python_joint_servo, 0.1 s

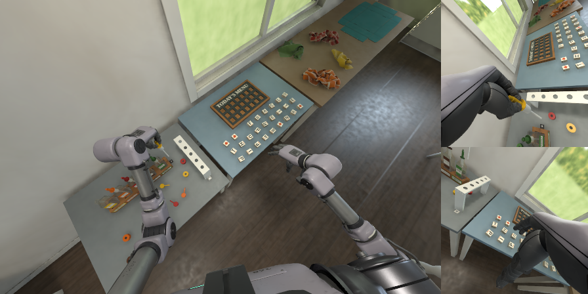R joints -27 42 131 36 -58 1, 351 -330 1092, 0 0 -100, 91 42 0, 96, tips 15 -12 123, 26 105 124, 5 106 125, -16 106 122, -40 102 103. L joints 17 -2 114 14 -95 -21, 523 214 1174, 2 0 -100, -90 44 -2, 3, tips 14 -36 124, 21 -55 126, 5 -54 125, -12 -42 56, -28 -40 51. Torso joints 702. Base. Camera 215 -11 1789, 36 -7 -93, -20 -98 0
right.servo_j([-0.478, 0.728, 2.290, 0.622, -1.016, 0.024])
right.gripper.move(0.096)
right.move_thumb(0.015, -0.012, 0.123)
right.move_index(0.026, 0.105, 0.124)
right.move_middle(0.005, 0.106, 0.125)
right.move_ring(-0.016, 0.106, 0.122)
right.move_little(-0.040, 0.102, 0.103)
left.servo_j([0.291, -0.036, 1.986, 0.239, -1.667, -0.360])
left.gripper.move(0.003)
left.move_thumb(0.014, -0.036, 0.124)
left.move_index(0.021, -0.055, 0.126)
left.move_middle(0.005, -0.054, 0.125)
left.move_ring(-0.012, -0.042, 0.056)
left.move_little(-0.028, -0.040, 0.051)
torso.move(0.702)
base.move(0.000, 0.000, 0.000)

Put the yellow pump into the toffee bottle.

right.servo_j([-0.477, 0.723, 2.291, 0.618, -1.019, 0.021])
left.servo_j([0.131, 0.075, 2.146, 0.143, -1.616, -0.063])
left.gripper.move(0.000)
left.move_thumb(0.017, -0.050, 0.119)
left.move_index(0.020, -0.044, 0.122)
left.move_middle(0.005, -0.049, 0.122)
left.move_little(-0.027, -0.040, 0.051)
